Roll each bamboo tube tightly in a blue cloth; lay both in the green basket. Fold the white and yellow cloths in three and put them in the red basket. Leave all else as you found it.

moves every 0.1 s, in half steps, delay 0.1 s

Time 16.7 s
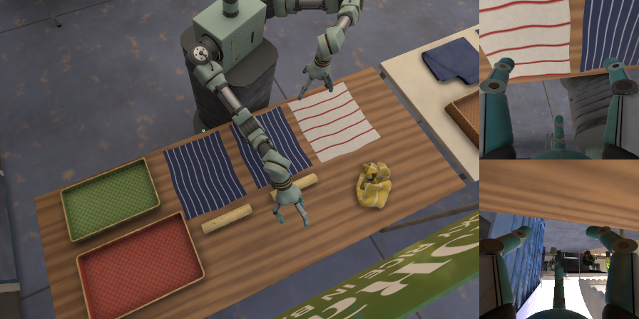C568 R554764295538570439593468521095t500444646i548528647m452528647e512759387 L578746432500600500431500427142t500582647i571459647m429459647e609693495

hold
hold
R501496506497494506500
R504496509496490511500
R507496516493482517500
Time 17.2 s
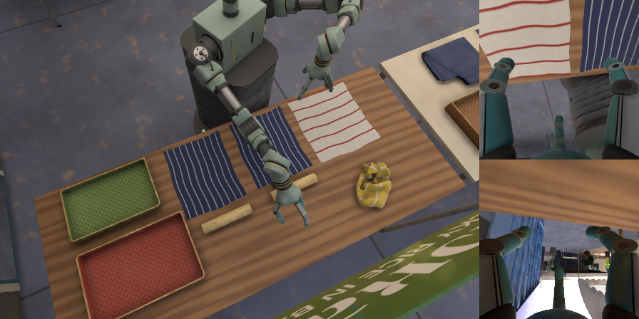C568 R554764295538570439592469522095t500444646i548528647m452528647e512760387 L579746432500600500431500427142t500582647i571459647m429459647e609693495

R511496518490478520500
R512496523489472526500
R514498523487470528500
R516498525486468530500
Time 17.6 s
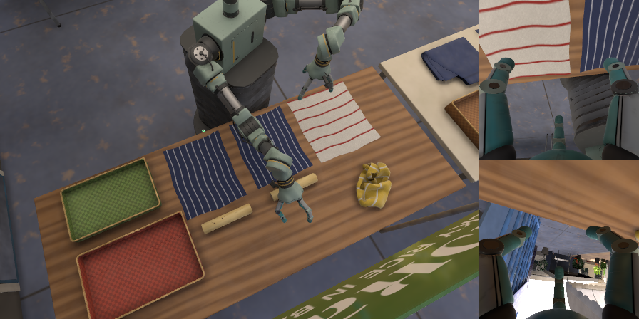C568 R556764298537571440592482535095t500444646i548528647m452528647e512760387 L578746432500600500431500427142t500582647i571459647m429459647e609693495

R516498525486466530500
R516496525488466530500
R516496525488466532500
R516496525488468530500
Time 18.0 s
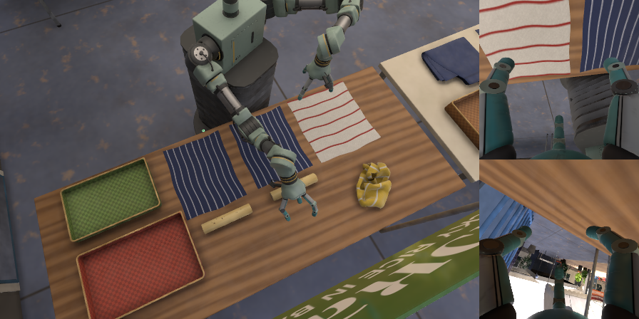C568 R559764301536573442586499552095t500444646i548528647m452528647e512761388 L579746432500600500431500427142t500582647i571459647m429459647e609693495

R518498526486468530500
R518498526486468530500
R518498526486466530500
R516496525486466530500
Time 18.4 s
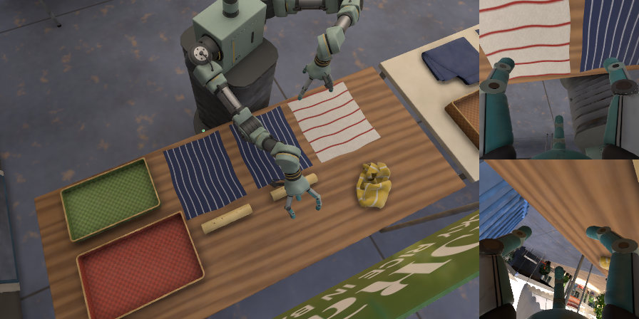C568 R562764305533575442574517565095t500444646i548528647m452528647e512761388 L579746432500600500431500427142t500582647i571459647m429459647e609693495

R516496525486466530500
R516496525486468530500
R516498525486468532500
R516498525488468532500
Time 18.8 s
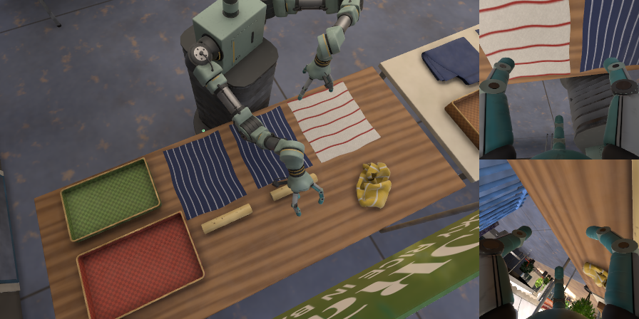C568 R564764308531576443557534575095t500444646i548528647m452528647e512761388 L579746432500600500431500427142t500582647i571459647m429459647e609693495

R516498525488466530500
R516498525488466530500
R516496525486466530500
R516498525486468530500
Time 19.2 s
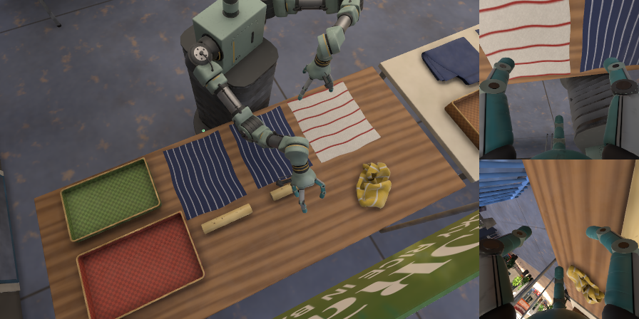C568 R567764311529577443539545580095t500444646i548528647m452528647e513761388 L579746432500600500431500427142t500582647i571459647m429459647e609693495

R516498525486468530500
R516498525486468530500
R518498526486466530500
R516498525488466530500
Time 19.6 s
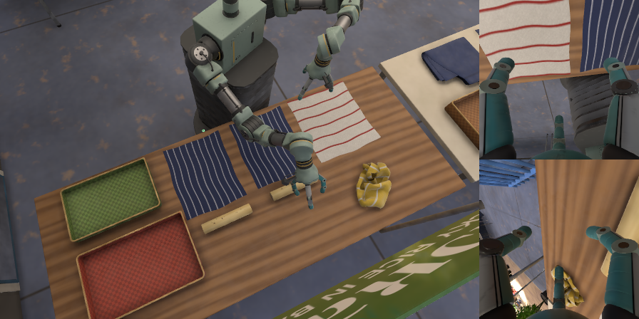C568 R570764315526577442513557581095t500444646i548528647m452528647e513761389 L579746432500600500431500427142t500582647i571459647m429459647e609693495

R516498525488466530500
R516496525488468530500
R516496525486468530500
R516496525487470528500
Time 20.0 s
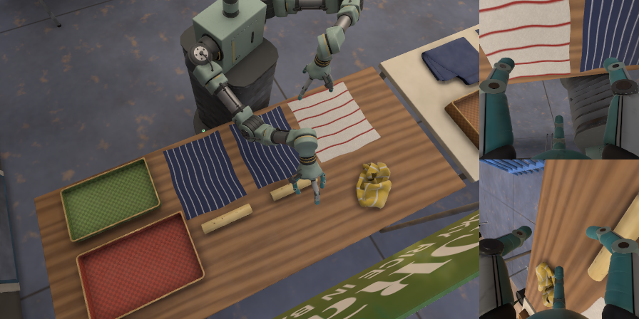C568 R572765319524577441491562578095t500444646i548528647m452528647e514761389 L579746432500600500431500427142t500582647i571459647m429459647e609693495

R512498523489472526500
R511498518492478521500
R507498516493482517500
hold
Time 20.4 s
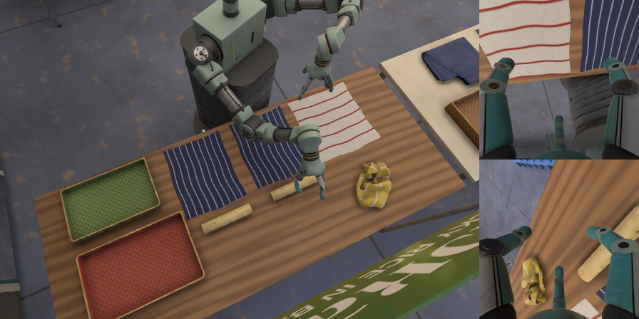C568 R574765322522577440470564571095t500444646i548528647m452528647e514760389 L579746432500600500431500427142t500582647i571459647m429459647e609693495

hold
hold
hold
Re490490486
Re477486473
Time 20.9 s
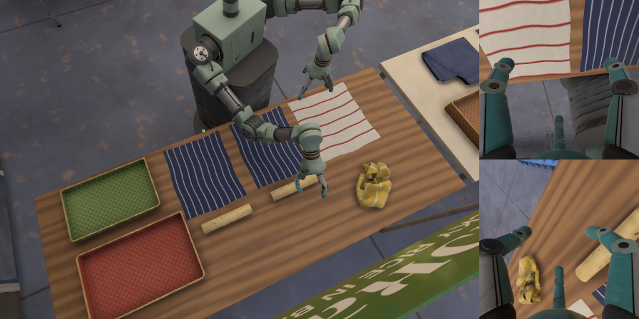C568 R575765323521576439464564568095t500444646i548528647m452528647e514760389 L579746432500600500431500427142t500582647i571459647m429459647e609693495

Re465476459
Re460470454
R498496502e458464451
Re458460453
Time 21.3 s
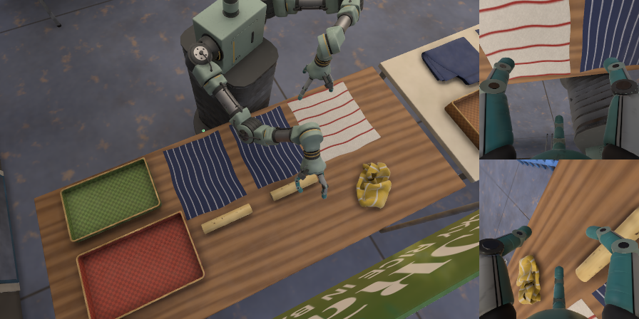C568 R575765323521576439464564568095t500444646i548528647m452528647e510758385 L579746432500600500431500427142t500582647i571459647m429459647e609693495

Re460456456
Re461450458
Re465446461
Re466440463
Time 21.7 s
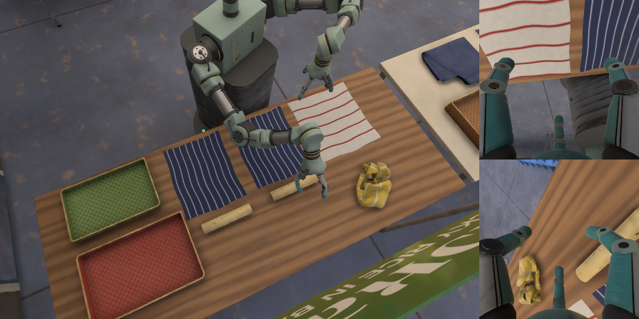C568 R575765323521576438464565568095t500444646i548528647m452528647e503752377 L579746432500600500431500427142t500582647i571459647m429459647e609693495

Re469440468
Re473438472
Re476438477
Re483434481
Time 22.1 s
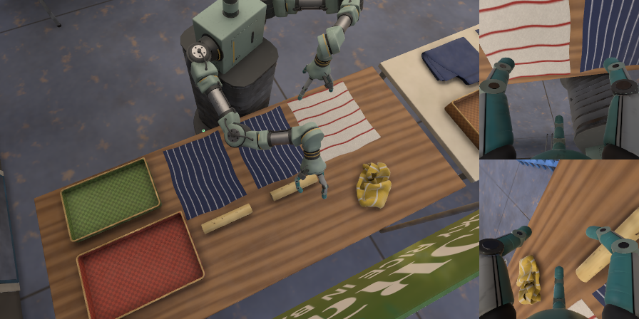C568 R575765323521576439464565568095t500444646i548528647m452528647e498743372 L579746432500600500431500427142t500582647i571459647m429459647e609693495

Re483434484
R498496502e490430488
Re489434492
Re495432495 Le499502496
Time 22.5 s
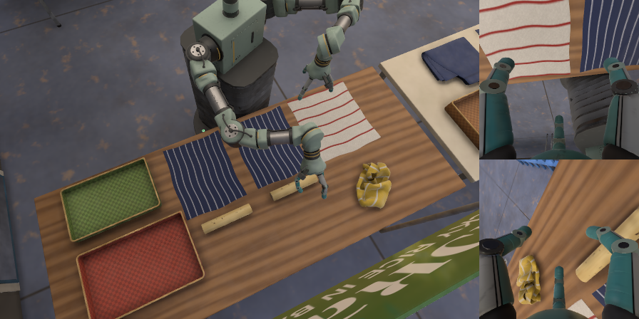C568 R575765323521576439464564568095t500444646i548528647m452528647e494733369 L579746432500600500431500427142t500582647i571459647m429459647e609693495

Re498432500
Re504434503
Re505446505
R498496502
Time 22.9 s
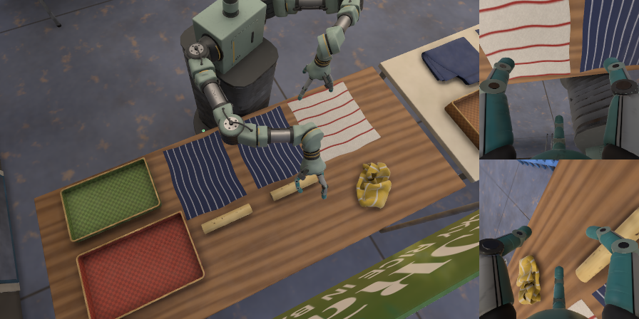C568 R575765323521576439464564568095t500444646i548528647m452528647e492722368 L578746432500600500431500427142t500582647i571459647m429459647e609693495

hold
hold
hold
R497496506
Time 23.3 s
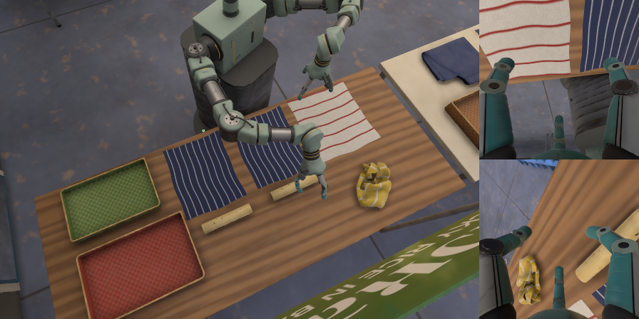C568 R575765323521576439464564568095t500444646i548528647m452528647e492717368 L578746432500600500431500427142t500582647i571459647m429459647e609693495

R490496510504500501500
R480498519509500504500
R468502527517500505500
R461506535523502506500
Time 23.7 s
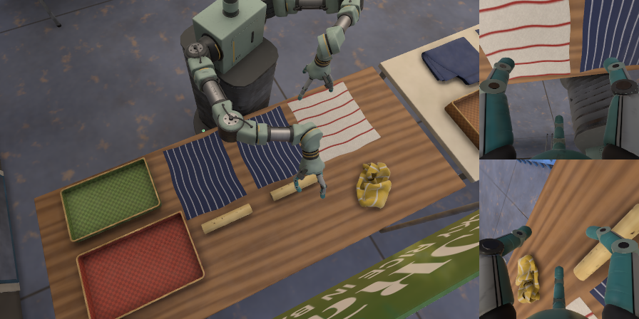C568 R574765324521578441464562570095t500444646i548528647m452528647e491717368 L579746432500600500431500427142t500582647i571459647m429459647e609693495

R456512538529502508500
R456516538531502510500
R458522537533502510500
R461528533532502512500
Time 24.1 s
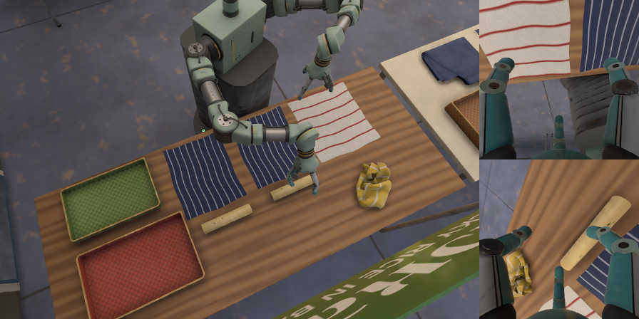C568 R567767330517587453462550578095t500444646i548528647m452528647e487716366 L578746432500600500431500427142t500582647i571459647m429459647e609693495

R464532530535500511500
R468536527535500511500
R474538519533500510500
R479542516533502510500
